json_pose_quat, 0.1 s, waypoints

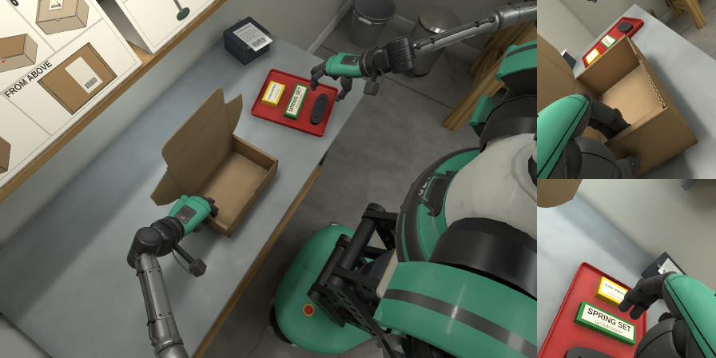R 393 -281 146, 14 1 -99, 99 7 14, 55, tips 15 12 124, 24 81 125, 6 82 125, -10 40 66, -21 39 59. L 466 177 47, 2 -19 -98, -4 98 -19, 5, tips 15 -40 124, 24 -59 125, 6 -60 124, -10 -43 56, -22 -42 50. Base. Camera 227 320 814, 20 -38 -90, -83 -55 5
{"right": {"position": [0.393, -0.281, 0.146], "rotation": [0.047, 0.679, 0.731, 0.051], "gripper": 0.055, "thumb": [0.015, 0.012, 0.124], "index": [0.024, 0.081, 0.125], "middle": [0.006, 0.082, 0.125], "ring": [-0.010, 0.040, 0.066], "little": [-0.021, 0.039, 0.059]}, "left": {"position": [0.466, 0.177, 0.047], "rotation": [0.009, -0.021, 0.995, -0.097], "gripper": 0.005, "thumb": [0.015, -0.040, 0.124], "index": [0.024, -0.059, 0.125], "middle": [0.006, -0.060, 0.124], "ring": [-0.010, -0.043, 0.056], "little": [-0.022, -0.042, 0.050]}, "base": [0.000, 0.000, 0.000]}

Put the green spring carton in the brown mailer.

{"right": {"position": [0.389, -0.290, 0.146], "rotation": [0.049, 0.695, 0.716, 0.046], "gripper": 0.054, "index": [0.024, 0.082, 0.125], "ring": [-0.010, 0.040, 0.065]}, "left": {"rotation": [0.010, -0.021, 0.995, -0.097], "gripper": 0.001, "thumb": [0.017, -0.055, 0.118], "index": [0.022, -0.050, 0.121], "middle": [0.006, -0.053, 0.121], "little": [-0.021, -0.041, 0.051]}}
